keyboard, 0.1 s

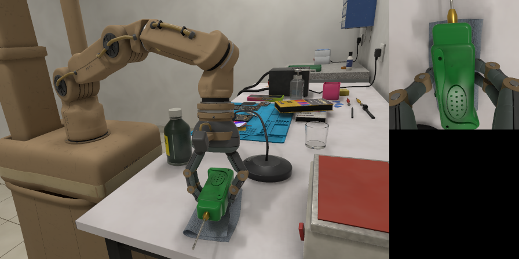R 17 243 380, -7 98 -20, -96 -1 29, 38, tips 0 -26 122, 10 26 123, -10 26 123. Camera 286, -2 32 95, 100 8 0

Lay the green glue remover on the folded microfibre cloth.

> f6 x14
